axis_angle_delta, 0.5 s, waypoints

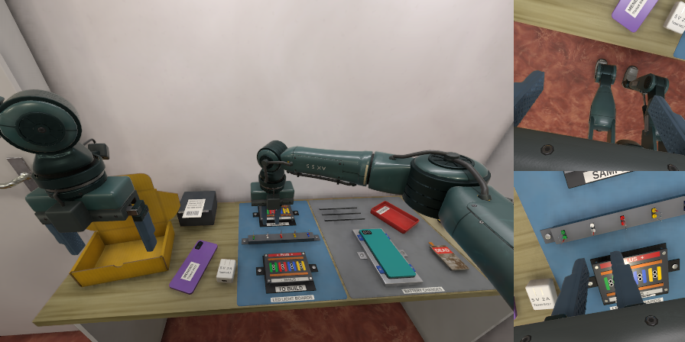R 539 -69 112, 1 -1 -100, 0 -100 1, 24. L 352 222 258, 0 0 -100, 0 -100 0, 110. Base. Camera 119 -5 535, 85 -5 -52, -6 -100 0

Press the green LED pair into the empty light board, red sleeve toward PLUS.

right position: 1.6 5.0 -4.2; rotation: 0.59 0.59 0.55 0.9
left position: 0.0 0.0 0.0
base: 0.0 0.0 0.0
